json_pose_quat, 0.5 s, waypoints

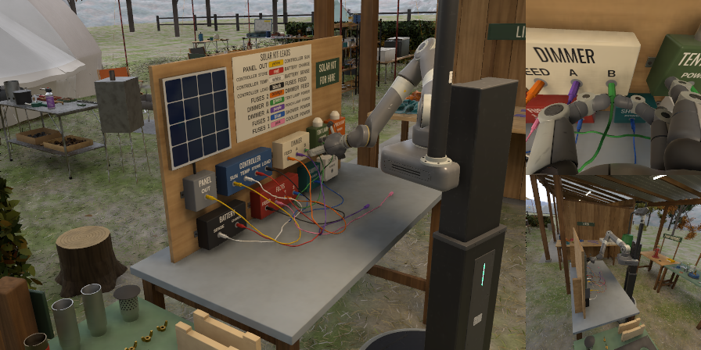R 669 21 220, 89 26 -38, 28 -96 -1, 5, tips 0 -17 159, 30 94 176, 0 11 162, -30 94 176. Base. Camera -923 1364 851, 78 -53 -33, -57 -82 -4
{"arm": {"position": [0.669, 0.021, 0.220], "rotation": [0.080, -0.822, -0.114, -0.552], "gripper": 0.005, "thumb": [0.000, -0.017, 0.159], "index": [0.030, 0.094, 0.176], "middle": [0.000, 0.011, 0.162], "ring": [-0.030, 0.094, 0.176]}, "base": [0.000, 0.000, 0.000]}

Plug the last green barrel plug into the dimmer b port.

{"arm": {"position": [0.681, 0.024, 0.219], "rotation": [0.079, -0.822, -0.114, -0.553], "gripper": 0.000, "thumb": [0.000, 0.003, 0.146], "index": [0.030, 0.095, 0.176], "middle": [0.000, -0.020, 0.138], "ring": [-0.030, 0.095, 0.176]}}
